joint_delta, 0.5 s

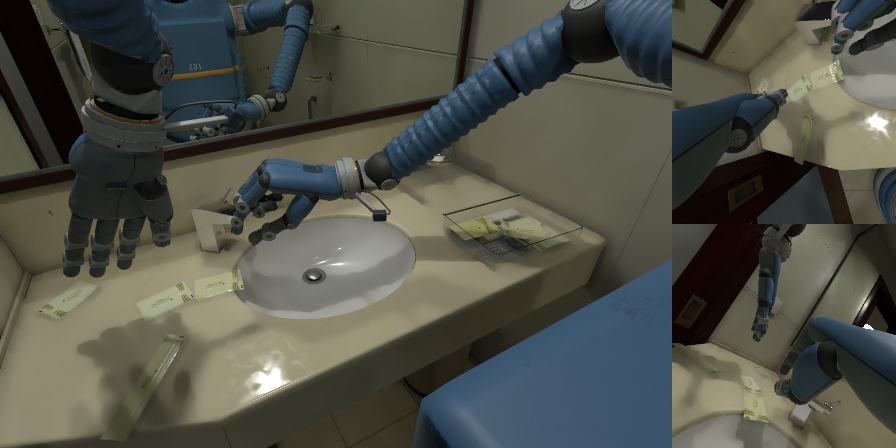R joints 100 17 40 80 -102 40 26, 762 104 138, 23 67 -71, 23 67 71, 4, tips 26 54 198, 29 96 200, 10 70 120, -19 65 107. L joints 145 0 10 106 -43 -45 54, 583 302 203, -50 19 -84, -83 -39 41, 45, tips 92 -165 118, 47 -228 154, 8 -245 163, -30 -231 155. Torso joints 262. Camera 99 212 557, 76 -36 -54, -45 -89 -4

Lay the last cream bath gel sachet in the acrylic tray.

R412474495428493533474527t500482500i498518500m500500500r500500500 L499500500500500501500499t500500501i500500501m500501499r500501500
